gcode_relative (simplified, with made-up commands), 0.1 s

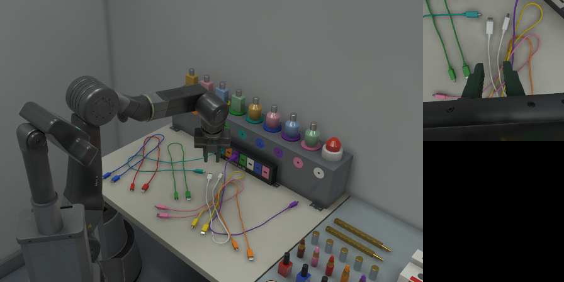R 295 -443 142, 25 -6 -97, -22 -98 0, 27. Base. Camera -969 -167 1068, 81 -18 -55, -20 -98 2

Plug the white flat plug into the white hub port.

G91 G1 X11.9 Y-0.4 Z-21.3 A-0.5 B-2.7 C-2.4 S26.8
